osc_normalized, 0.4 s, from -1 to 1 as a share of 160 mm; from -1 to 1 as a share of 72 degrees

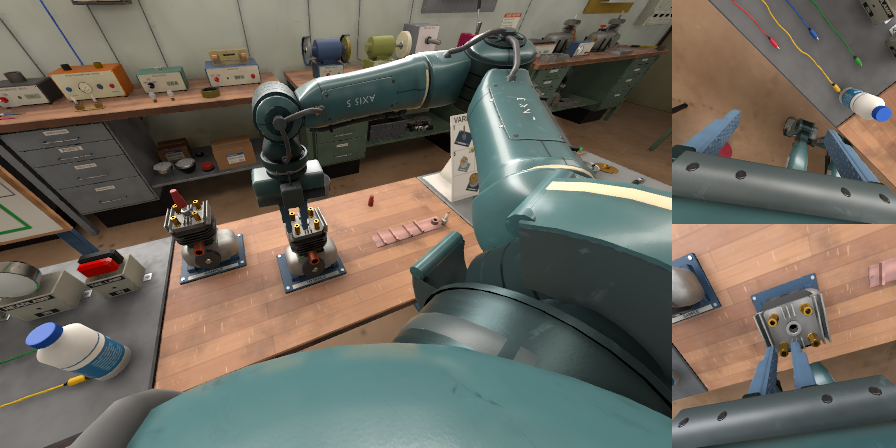R 385 -198 179, 0 0 -100, -41 -91 0, 19. L 391 391 259, -1 0 -100, 21 -98 0, 110. Base. Head -40 45. Camera 92 -53 497, 54 -46 -71, -64 -77 0

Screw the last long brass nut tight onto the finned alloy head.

[0.000, -0.001, -0.002, 0.001, 0.000, 0.640, 0.65, 0.000, 0.000, 0.000, 0.000, 0.000, 0.000, -1.00, 0.000, 0.000, 0.000, 0.000, 0.000]
